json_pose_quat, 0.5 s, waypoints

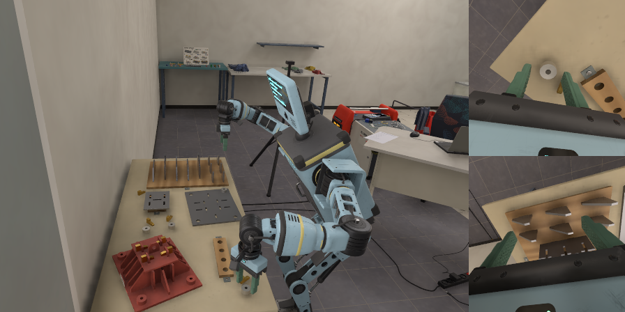R 439 -351 1012, 1 1 -100, 0 100 1, 110. L 475 543 892, 0 0 -100, 58 -82 -1, 52. Base. Camera 677 1316 1677, -16 -90 -40, -99 16 5
{"right": {"position": [0.439, -0.351, 1.012], "rotation": [0.004, 0.000, 1.000, 0.005], "gripper": 0.110}, "left": {"position": [0.475, 0.543, 0.892], "rotation": [0.003, -0.953, -0.304, 0.000], "gripper": 0.052}, "base": [0.000, 0.000, 0.000]}

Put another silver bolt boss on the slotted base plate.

{"left": {"position": [0.476, 0.541, 0.869], "rotation": [0.004, -0.953, -0.304, -0.004]}}
